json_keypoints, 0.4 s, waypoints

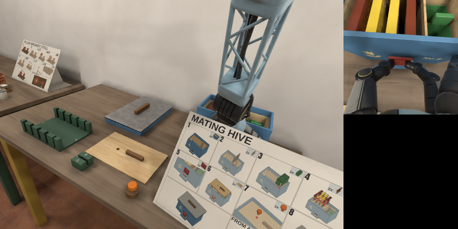R 588 -661 101, 59 -22 -78, -36 -93 -1, 23, tips 0 -27 176, 30 124 158, 0 19 175, -30 125 157. Base. Camera -41 -458 514, 87 3 -49, 10 -99 11
{"arm": {"points": [517.7, -635.2, 195.0, 595.9, -641.4, 101.7, 580.2, -681.3, 101.1], "thumb": [0.0, -27.3, 176.1], "index": [30.3, 124.1, 157.6], "middle": [0.0, 18.9, 174.7], "ring": [-30.3, 125.0, 156.7]}, "base": [0.0, 0.0, 0.000]}

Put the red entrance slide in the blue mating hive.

{"arm": {"points": [523.8, -643.4, 192.7, 595.9, -652.7, 96.2, 584.7, -678.1, 94.3], "thumb": [0.0, 1.9, 163.2], "index": [30.3, 126.0, 155.7], "middle": [0.0, -16.4, 157.3], "ring": [-30.3, 127.3, 154.4]}, "base": [0.0, 0.0, 0.001]}
